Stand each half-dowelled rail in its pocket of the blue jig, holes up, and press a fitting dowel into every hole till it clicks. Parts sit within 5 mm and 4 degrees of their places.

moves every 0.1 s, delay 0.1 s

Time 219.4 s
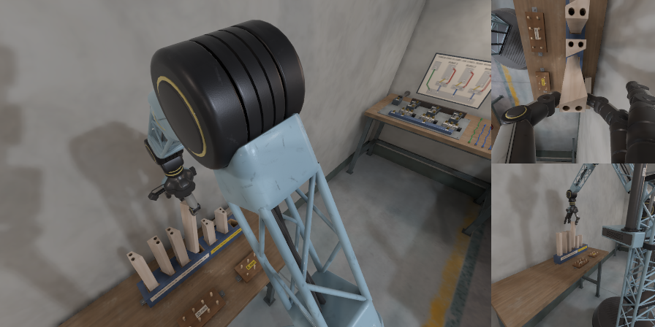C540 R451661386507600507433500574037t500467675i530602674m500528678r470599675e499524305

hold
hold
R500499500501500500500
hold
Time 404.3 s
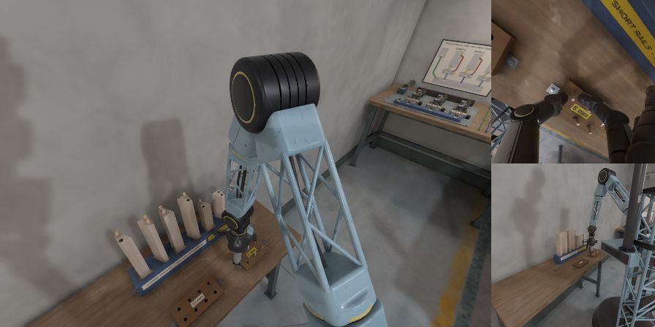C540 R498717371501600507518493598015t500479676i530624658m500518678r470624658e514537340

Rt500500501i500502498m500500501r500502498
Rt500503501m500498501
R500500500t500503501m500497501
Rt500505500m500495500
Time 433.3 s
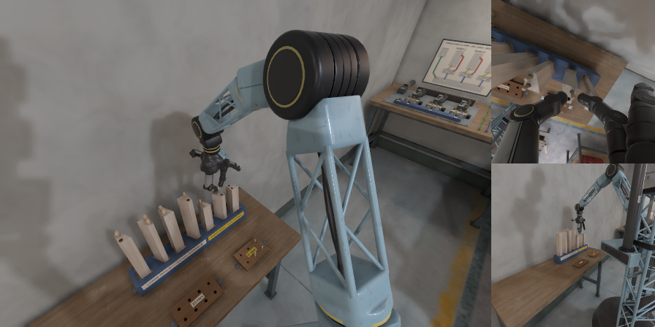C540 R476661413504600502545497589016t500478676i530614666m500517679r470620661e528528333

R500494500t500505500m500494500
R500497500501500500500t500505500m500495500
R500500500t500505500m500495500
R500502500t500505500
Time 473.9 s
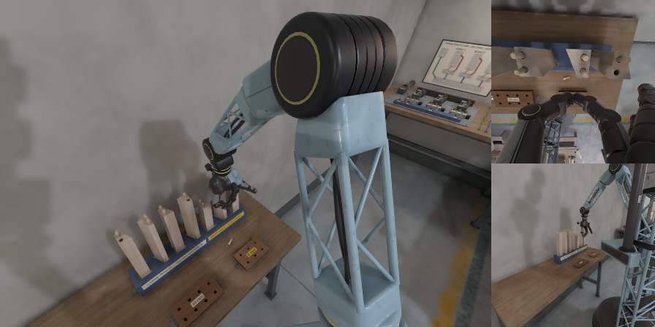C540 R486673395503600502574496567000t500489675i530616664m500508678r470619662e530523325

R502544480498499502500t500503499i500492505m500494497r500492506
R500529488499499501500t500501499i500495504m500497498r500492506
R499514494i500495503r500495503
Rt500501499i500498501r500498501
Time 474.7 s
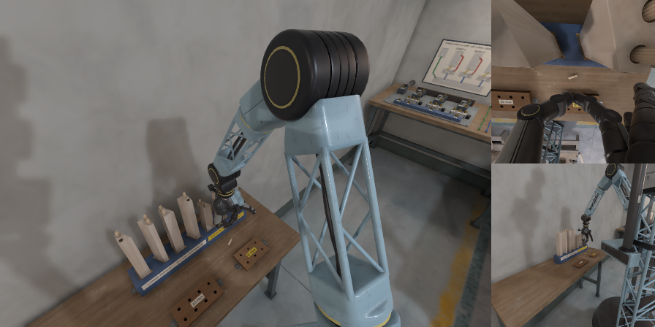C540 R487690388501600500573500568000t500488675i530610668m500509678r470610668e527528333

Rt500470509i500507495m500529508r500507495
Rt500441508i500512492m500560507r500512491
Rt500428500i500512490m500564501r500513490
Rt500447495i500509493m500554493
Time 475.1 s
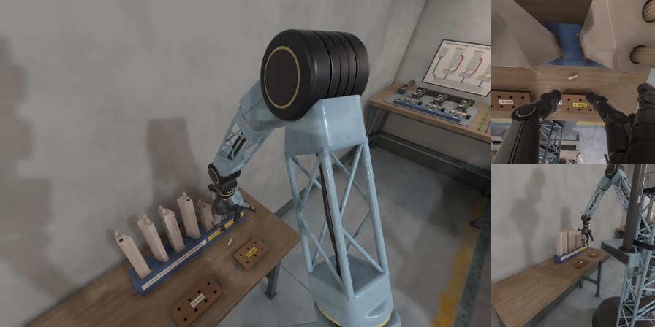C540 R487690388501600500573500568093t500442686i530620661m500559687r470620661e527528333

Rt500467492m500532492
Rt500483493m500517494
Rm500507497
R501501500500500501500t500497497m500500498
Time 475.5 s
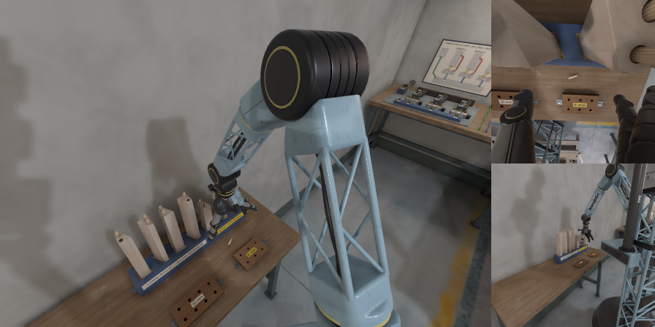C540 R487690388501600500573500568152t500410677i530625657m500590679r470624657e527528333

R502507496502500501500t500503498m500495499
R504515491503499502500t500507499m500492499
R507525488505499503500t500509499m500491500
R509533491507500504500t500510500m500490500
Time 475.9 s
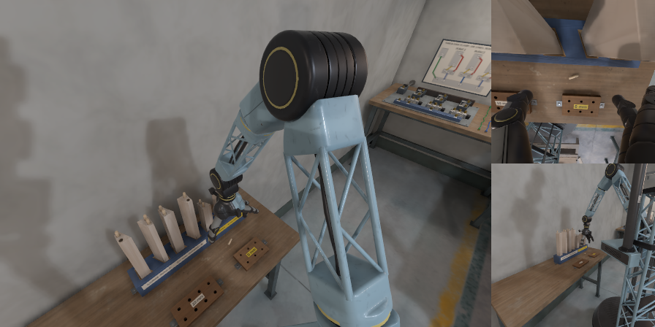C540 R488694386498600503573499569146t500414676i530625657m500583678r470624657e527528333

R504536497507500504500t500510500m500489500
R497534504506501503500t500508500m500489500
R492528510505501502500t500506500m500489500
R491523511t500506500m500489500
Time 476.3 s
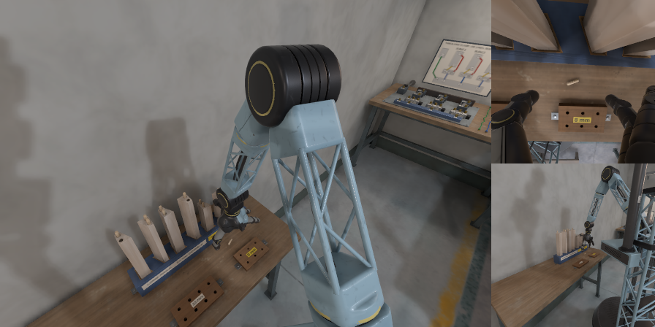C540 R488708386494599511573497568122t500425676i530625657m500570678r470624657e521533338

R494517507502500501500t500506500m500488500
R500515502t500507499m500488500
R502510498t500508499m500488500
R502506498t500508499m500489500
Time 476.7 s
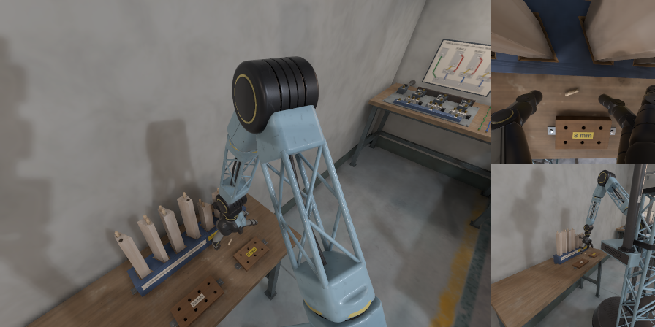C540 R487715388493599513573496568102t500432676i530625657m500557678r470624657e515539343

Rt500509500m500488496
R501501500t500509500m500488490
Rt500510500m500488485
Rt500510500m500490486
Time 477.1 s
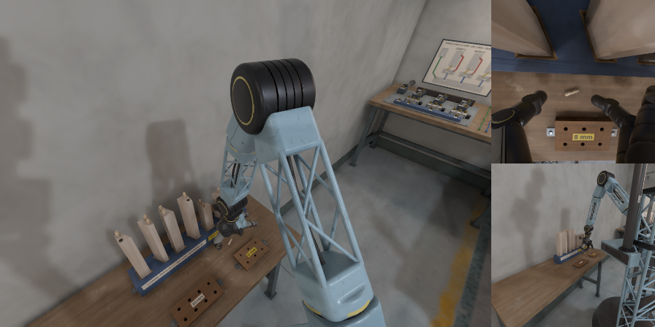C540 R487716388493599513573496568074t500442676i530625657m500539669r470624657e514540344

Rt500510500m500497493
Rt500510495m500497496
Rt500511490
Rt500511485
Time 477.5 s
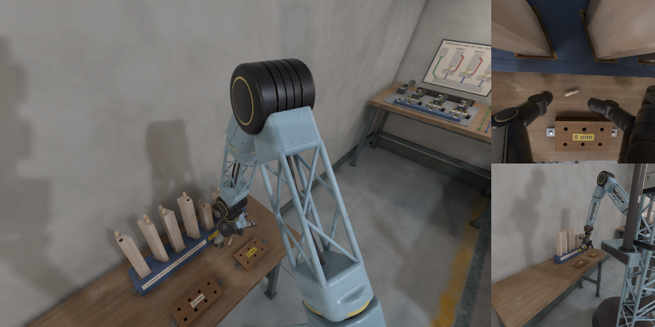C540 R487716388493599513573496568056t500455672i530625657m500534661r470624657e514540344

Rt500510486
Rt500503493
Rt500501496
Rt500500498
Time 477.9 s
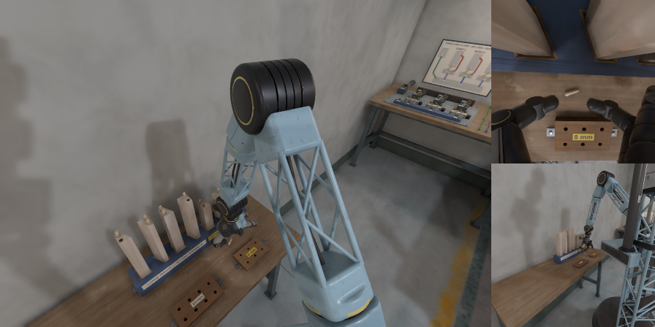C540 R487716388493599513573496568047t500463659i530625657m500533660r470624657e514540344

Rt500502499
Rt500500503i500499500m500495499r500499501
Rt500498503i500500499m500499500r500501500
Rt500500501i500500499m500499500
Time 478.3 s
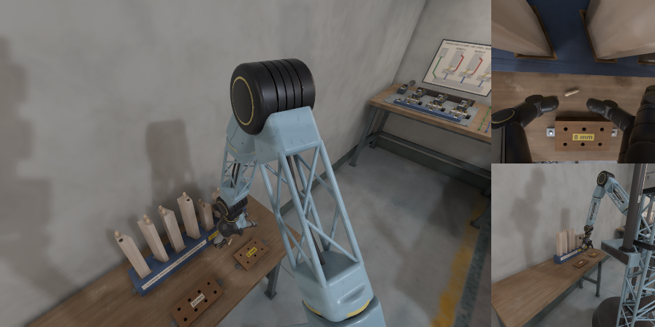C540 R487716388493599513573496568044t500463660i530622660m500531660r470624657e514540344

Rt500502498i500505496m500502500
Ri500505496
hold
R500501500
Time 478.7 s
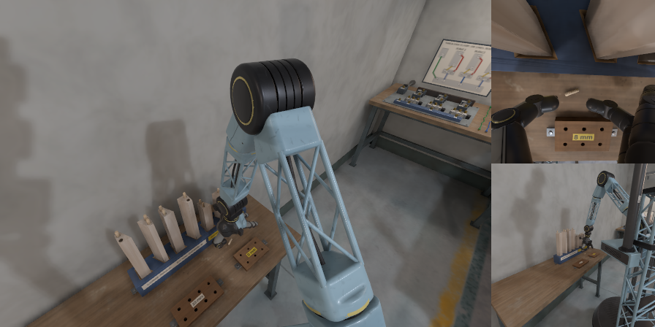C540 R487716388493599513573496568044t500465658i530623658m500532660r470624658e514540344

R499507500
R499513500
R499517500
R500516501501500500500
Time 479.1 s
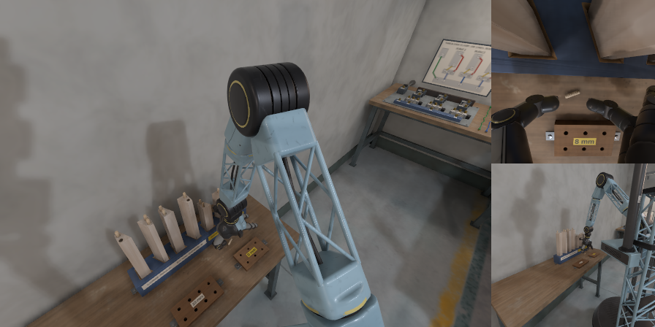C540 R487720388493599513573496568044t500465658i530625657m500533660r470624658e513542345

R500514500
R500511499
R501508499
R502506499
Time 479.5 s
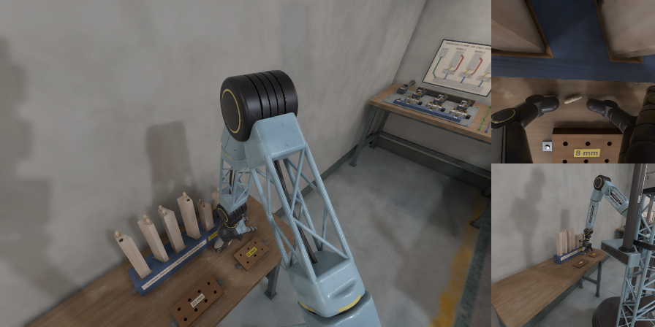C540 R487725388493599514573496568044t500465658i530625657m500533660r470624658e508547349

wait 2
R501502500
Rt500499501
Rt500503501m500498500
Rt500505501m500495500
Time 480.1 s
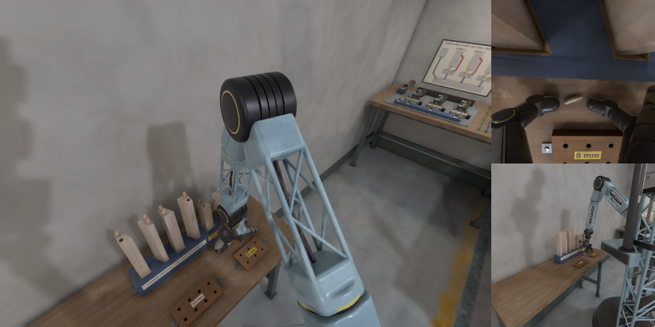C540 R487726388493599514573496568043t500466657i530625657m500533660r470624658e509547349

hold
Rt500504501m500495500
Rt500503501m500495500
Rm500495500
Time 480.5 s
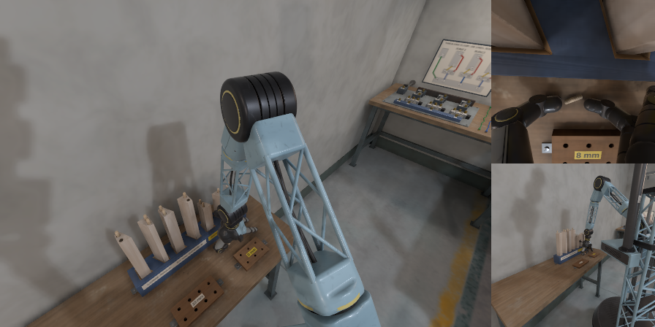C540 R487726388492599514573496568033t500470657i530625657m500527660r470624658e509547349

Rt500503501m500495500
Rt500503501m500495500
Rt500503501m500495500
Rt500503501m500495501
